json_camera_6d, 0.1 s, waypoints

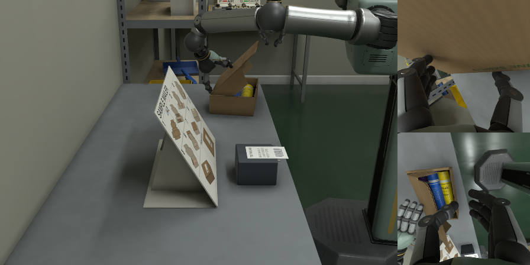R 299 -374 1750, 1 91 41, 98 7 -18, 19, tips 0 -19 145, 23 18 147, 0 18 147, -23 18 146. L 80 -230 1765, 41 45 79, -51 83 -21, 115, tips 0 68 145, 23 -66 146, 0 -65 147, -23 -65 147. Base. Camera 624, -1 -91 -40
{"right": {"position": [0.299, -0.374, 1.750], "rotation": [0.189, -0.408, 0.893, 0.982, 0.067, -0.177], "gripper": 0.019, "thumb": [0.000, -0.019, 0.145], "index": [0.023, 0.018, 0.147], "middle": [0.000, 0.018, 0.147], "ring": [-0.023, 0.018, 0.146]}, "left": {"position": [0.080, -0.230, 1.765], "rotation": [0.754, 0.321, -0.573, -0.511, 0.834, -0.205], "gripper": 0.115, "thumb": [0.000, 0.068, 0.145], "index": [0.023, -0.066, 0.146], "middle": [0.000, -0.065, 0.147], "ring": [-0.023, -0.065, 0.147]}, "base": [0.000, 0.000, 0.000]}

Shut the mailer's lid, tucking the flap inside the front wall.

{"right": {"position": [0.287, -0.350, 1.702], "rotation": [0.194, -0.392, 0.899, 0.981, 0.070, -0.182], "gripper": 0.019, "thumb": [0.000, -0.019, 0.145], "index": [0.023, 0.018, 0.147], "middle": [0.000, 0.018, 0.147], "ring": [-0.023, 0.018, 0.146]}, "left": {"position": [0.080, -0.230, 1.765], "rotation": [0.753, 0.323, -0.574, -0.514, 0.832, -0.206], "gripper": 0.116, "thumb": [0.000, 0.068, 0.145], "index": [0.023, -0.064, 0.147], "middle": [0.000, -0.065, 0.147], "ring": [-0.023, -0.065, 0.147]}, "base": [-0.001, 0.000, 0.000]}
